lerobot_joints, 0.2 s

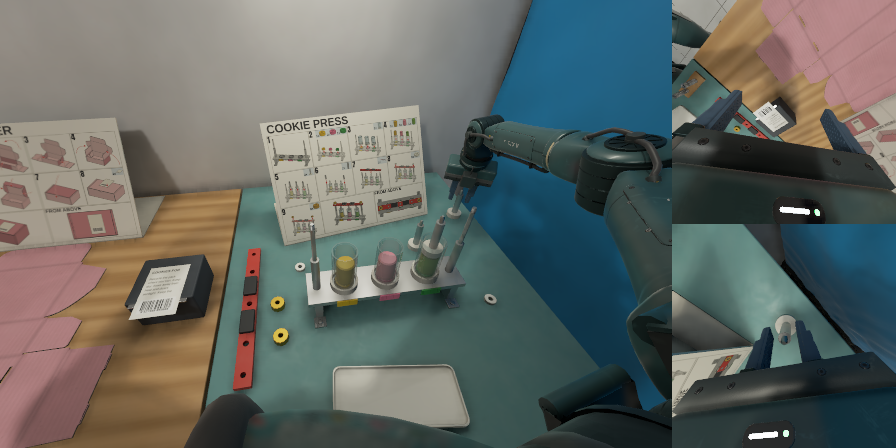R joints 87 49 -107 40 -84 65 -146, 586 -555 66, 17 -15 -97, -66 -75 0, 32. L joints 119 63 -100 99 -74 104 -24, 431 340 296, 0 0 -100, 88 48 0, 110. Torso joints 376. Base. Head -19 41. Camera 109 -27 511, 71 -24 -66, -33 -95 0
{"right_j1.pos": 87.4, "right_j2.pos": 49.3, "right_j3.pos": -107.2, "right_j4.pos": 40.3, "right_j5.pos": -83.8, "right_j6.pos": 65.2, "right_j7.pos": -146.2, "right_grip.pos": 29, "left_j1.pos": 119.2, "left_j2.pos": 63.4, "left_j3.pos": -99.5, "left_j4.pos": 99.2, "left_j5.pos": -74.2, "left_j6.pos": 104.3, "left_j7.pos": -24.4, "left_grip.pos": 100, "t1.pos": 375.7, "forward.pos": 0.0, "left.pos": 0.0, "turn_left.pos": 0.0, "pan.pos": -19.0, "tilt.pos": 41.3}

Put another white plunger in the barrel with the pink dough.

{"right_j1.pos": 87.4, "right_j2.pos": 49.2, "right_j3.pos": -107.2, "right_j4.pos": 40.3, "right_j5.pos": -83.8, "right_j6.pos": 65.2, "right_j7.pos": -146.3, "right_grip.pos": 9, "left_j1.pos": 119.2, "left_j2.pos": 63.4, "left_j3.pos": -99.5, "left_j4.pos": 99.2, "left_j5.pos": -74.2, "left_j6.pos": 104.3, "left_j7.pos": -24.4, "left_grip.pos": 100, "t1.pos": 375.7, "forward.pos": -0.2, "left.pos": 0.3, "turn_left.pos": 0.0, "pan.pos": -19.2, "tilt.pos": 41.3}
